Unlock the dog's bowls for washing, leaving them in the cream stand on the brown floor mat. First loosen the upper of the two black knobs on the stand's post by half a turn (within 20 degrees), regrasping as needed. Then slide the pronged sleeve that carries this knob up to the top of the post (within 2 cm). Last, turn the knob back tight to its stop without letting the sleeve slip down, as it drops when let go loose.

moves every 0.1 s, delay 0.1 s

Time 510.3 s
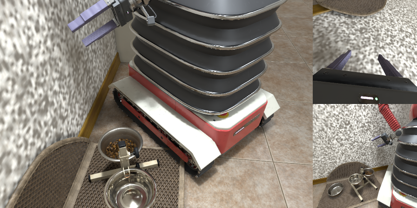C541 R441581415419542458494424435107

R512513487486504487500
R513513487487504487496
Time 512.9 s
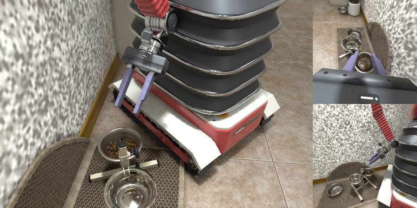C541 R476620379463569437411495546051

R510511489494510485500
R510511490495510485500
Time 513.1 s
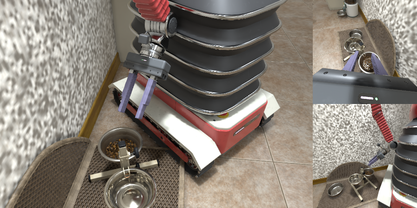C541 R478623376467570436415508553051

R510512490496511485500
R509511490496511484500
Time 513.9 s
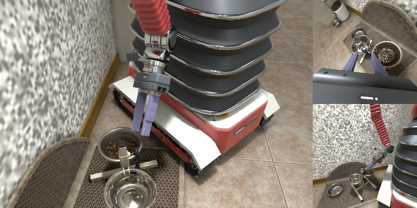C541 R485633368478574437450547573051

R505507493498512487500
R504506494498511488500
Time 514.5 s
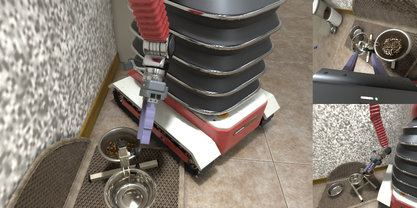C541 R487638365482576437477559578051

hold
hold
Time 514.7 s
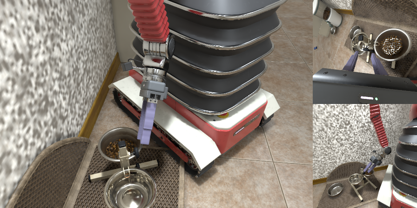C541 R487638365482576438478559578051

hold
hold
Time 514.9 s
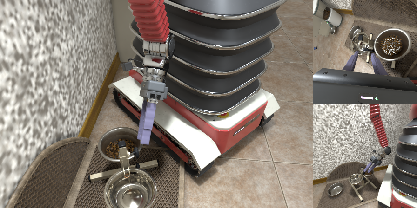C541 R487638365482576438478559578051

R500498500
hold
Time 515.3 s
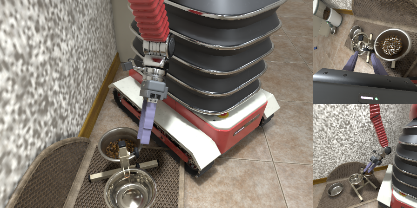C541 R487637365482576438478559578051

R498502498
R496506495500500500497
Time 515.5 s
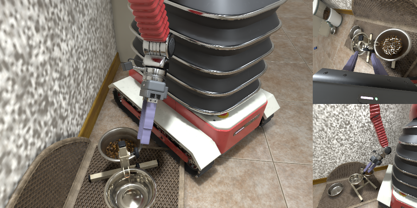C541 R487638364482576438478559578051

R495510492
R494513491500501500500
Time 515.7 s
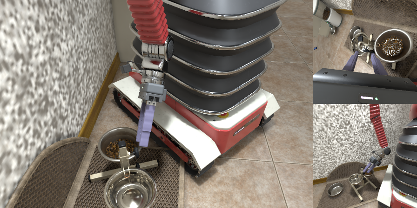C541 R486639363482576438478559578051

R494513490
R495512491500500500496
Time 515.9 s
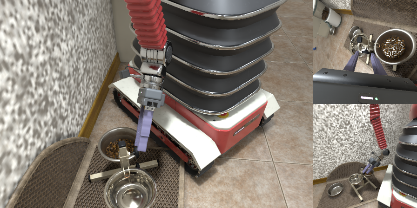C541 R484643360481576437478559578048

R496509493
R497505495
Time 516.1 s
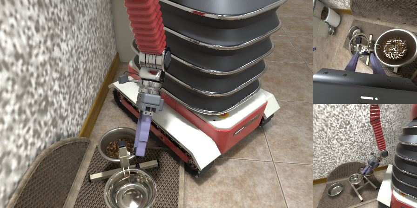C541 R484645359482576437478559578044

R499502498
hold
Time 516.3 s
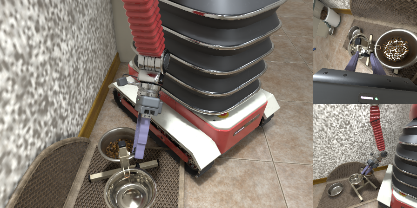C541 R483646358482576437478559578044

hold
R501499500500501500460
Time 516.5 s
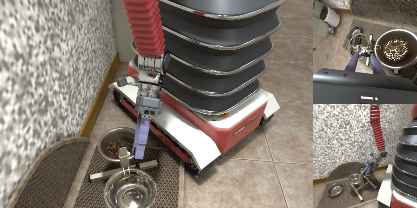C541 R483646358482576437478559578044

R500499500500501500460
R500499500500500500460
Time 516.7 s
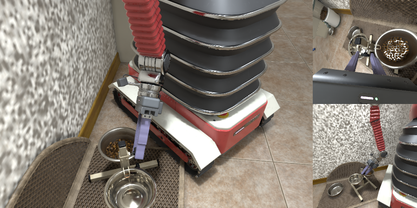C541 R483646358481576438479559578044

R500499500500500500460
hold
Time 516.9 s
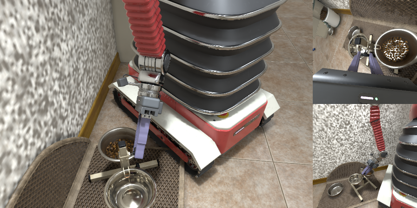C541 R483646358481576438479559578032

hold
hold
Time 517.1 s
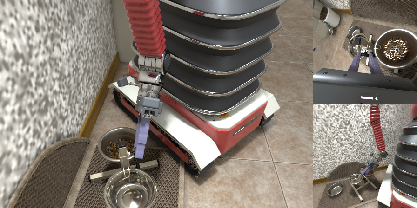C541 R483646358481576438479559578031

hold
hold
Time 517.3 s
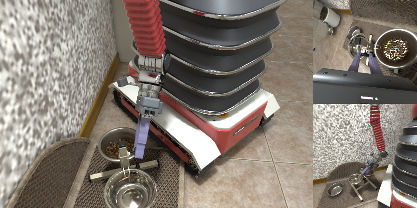C541 R483646358481576438479559578031

hold
R500499500503500501500
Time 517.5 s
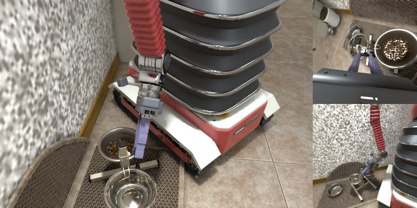C541 R483646358481576438479559578031

R500499500506500501500
R500499500511500503500
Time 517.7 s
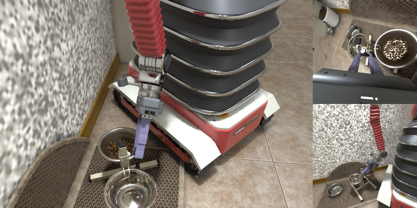C541 R483647358481577440478557580031

R499499501515500504500
R499499501517500504500
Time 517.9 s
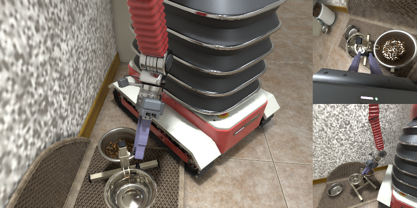C541 R483647359479582447477549584031

R499499501517500504500
R499499501517500505500
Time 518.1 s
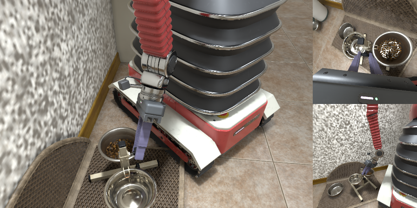C541 R483647359476587458475537590031

R499498501517500505500
R500498500515500504500
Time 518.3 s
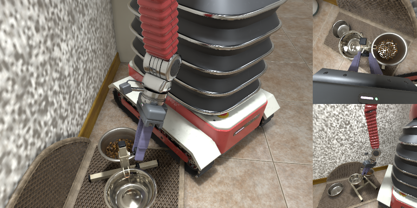C541 R483647359473591469474524594031

R500498500513500503500
R500498500512500503500
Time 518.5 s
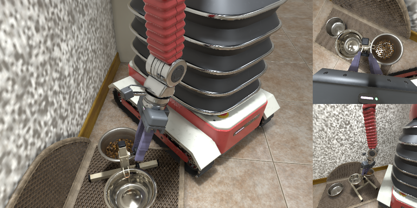C541 R483647360470593480474513596031

R501498499510500503500
R500498499509500503500
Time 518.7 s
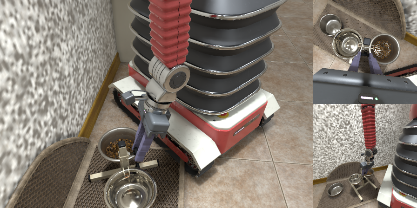C541 R482647360468594488474503596031

R500498498509499503500
R500498498508499503500
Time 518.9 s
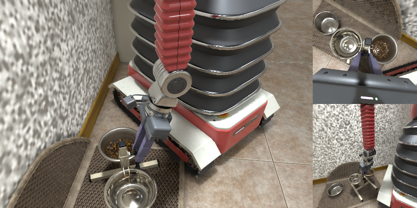C541 R482647360466594495474496597031

R500498497508499503500
R499498497508499503500
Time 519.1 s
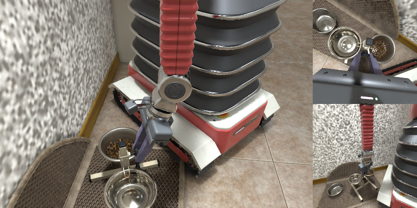C541 R483647361464593501474489596031

R499498496509499503500
R498498497510499504500
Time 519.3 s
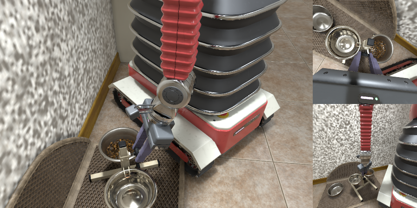C541 R483647361463592508475481595031

R498498497512499504500
R498498497514498505500
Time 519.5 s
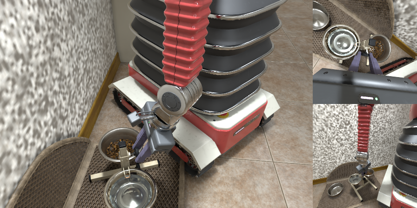C541 R483647361461591517476472593031

R498498498515498505500
R499499500513499504500
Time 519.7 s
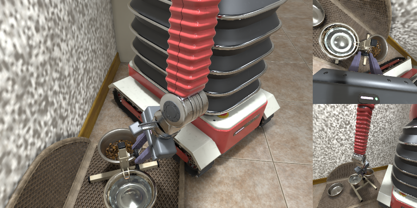C541 R482647361458587527476461589031

R499499500509499503513
R500499500504499502500
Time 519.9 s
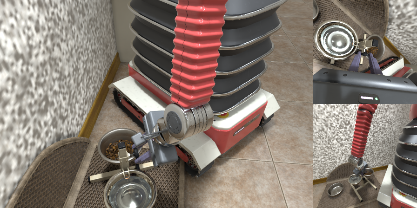C541 R483646361456583535477452585031

R500499499501499501500
hold
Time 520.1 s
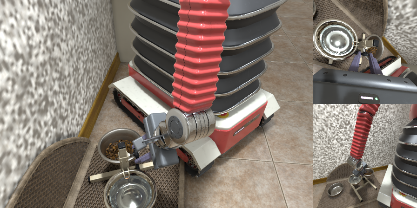C541 R483646361455582537477450584032

hold
hold
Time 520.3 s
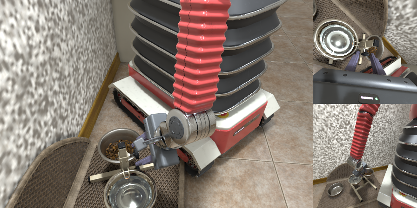C541 R483646361455581536477450583044

hold
R499499500498500500500
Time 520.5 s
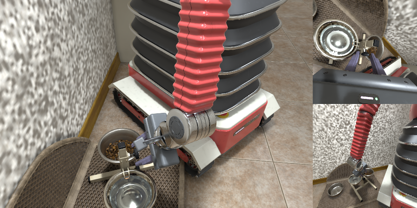C541 R483646361455581536477450583044

R499499500495501499500
R500500499490501497500
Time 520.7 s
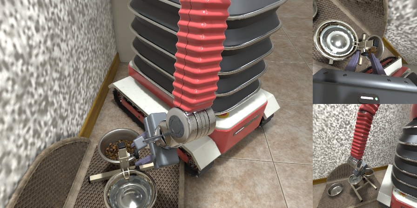C541 R482647361455582535477452585044

R501499499485500495500
R501499500485500494500
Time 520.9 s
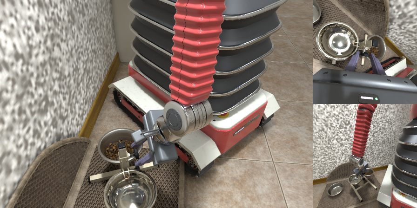C541 R482647360457586527476460588044

R501499500487501494500
R501499500488501495500
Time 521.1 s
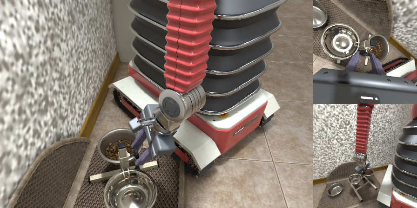C541 R482647360461590518475471592044

R501499500489500496500
R501499500490500497500
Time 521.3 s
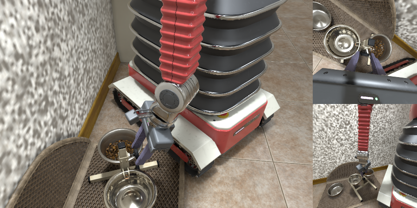C541 R483647360464593510474480595044

R501500500491500497500
R500499500492500497500
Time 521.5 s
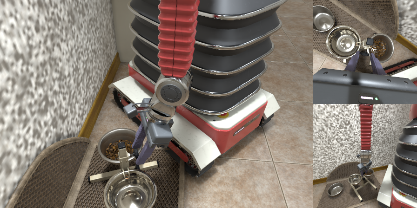C541 R483647360466594503474488596044

R499499499492500497500
R500499499492500497500
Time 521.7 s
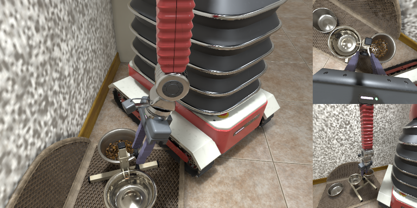C541 R483647360468595497473494596044

R500499500492500497500
R500499499491500497500
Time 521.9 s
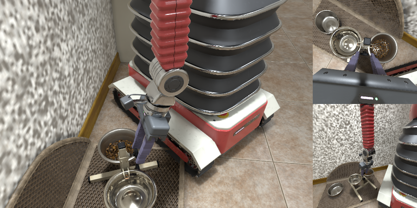C541 R483647360471595490473502596044

R500499499490500497500
R500500500489500496500
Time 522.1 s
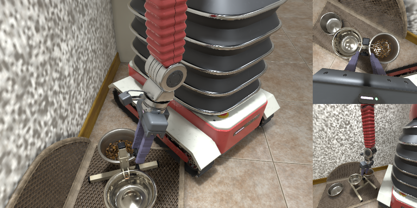C541 R483647360473595483474510596044

R500499499487500496500
R500499499486500495500
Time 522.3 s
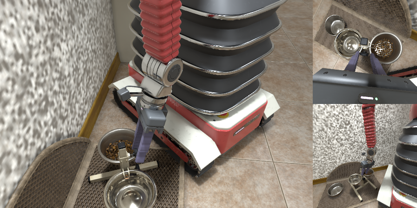C541 R483647360475594477474517595044

R500499498483500494500
R501499498482500494500
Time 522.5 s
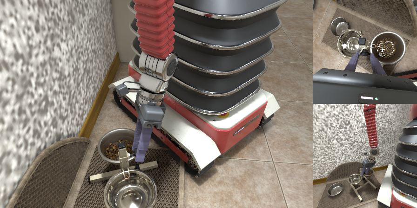C541 R483647359478592467475528593044

R501499498481499494500
R500498498481499494500
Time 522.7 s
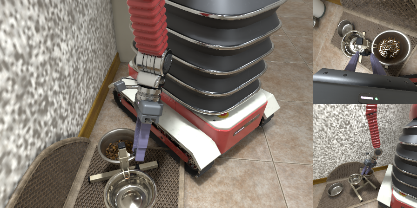C541 R483647358483586451476545586044

R501498499481499493500
R501498498481499494500
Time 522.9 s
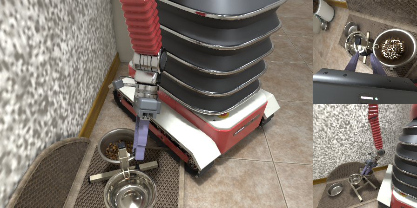C541 R483647358487581443478554581044

R500499498481499494500
R500498499483499495500
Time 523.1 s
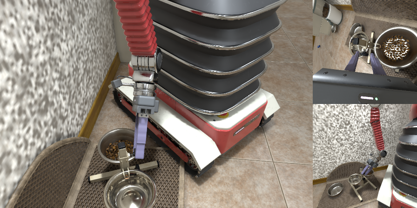C541 R484646358491573432480566573044

R500498500487499496500
R500498500492500497500
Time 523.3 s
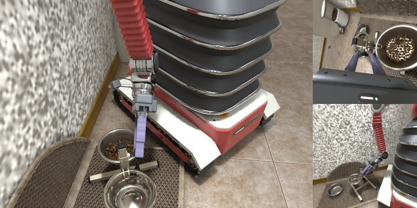C541 R484646358494563423483576563044

hold
hold
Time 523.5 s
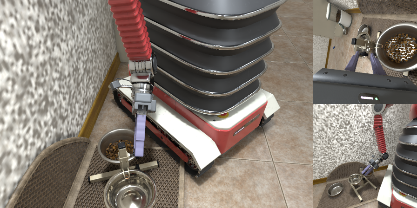C541 R484646358495561421484578561044

hold
R499499497
